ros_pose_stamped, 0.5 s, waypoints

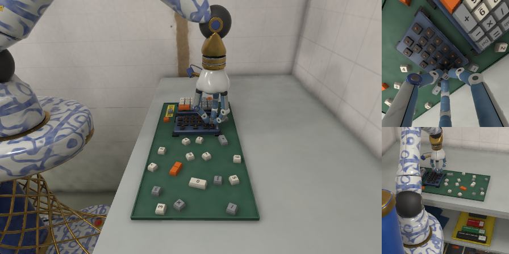R 591 58 45, -1 -2 -100, 97 24 -1, 14, tips 0 -14 146, 14 8 147, -13 7 146. Base. Camera 554 -497 372, -4 84 -54, 100 3 -3
pose: {position: {x: 0.5906, y: 0.0585, z: 0.0453}, orientation: {x: 0.618, y: 0.786, z: -0.009, w: 0.001}}
gripper: {position: 0.0143}
thumb: {thumb_x: 0.0000, thumb_y: -0.0142, thumb_z: 0.1465}
index: {index_x: 0.0140, index_y: 0.0077, index_z: 0.1466}
middle: {middle_x: -0.0133, middle_y: 0.0075, middle_z: 0.1463}
base: {forward: 0.0000, left: 0.0000, turn_left: 0.000}

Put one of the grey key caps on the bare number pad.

pose: {position: {x: 0.5908, y: 0.0580, z: 0.0442}, orientation: {x: 0.618, y: 0.786, z: -0.009, w: 0.001}}
gripper: {position: 0.0197}
thumb: {thumb_x: 0.0000, thumb_y: -0.0168, thumb_z: 0.1464}
index: {index_x: 0.0168, index_y: 0.0089, index_z: 0.1468}
middle: {middle_x: -0.0155, middle_y: 0.0086, middle_z: 0.1464}
